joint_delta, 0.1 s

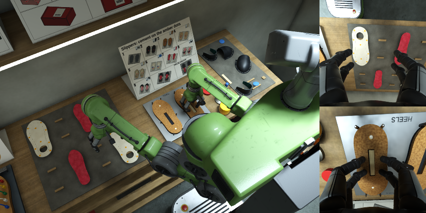R joints -20 -24 77 47 44 -125 -26, 454 -65 42, 0 0 -100, 1 100 0, 32, tips 18 -24 147, 18 25 146, -18 22 146, -18 -23 146. L joints 30 -24 95 46 108 162 -11, 421 391 181, 0 -1 -100, -1 100 -1, 96, tips 19 56 147, 18 -56 146, -18 -56 147, -18 56 147. Torso joints 753. Base. Camera -114 454 1192, 47 -27 -84, -51 -86 0

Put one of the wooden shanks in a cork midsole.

R503493520499512481508480t500510497i500484496m500486496r500513496 L500499501500500500500501t500500500i500500500m500500500r500500500 B500500500
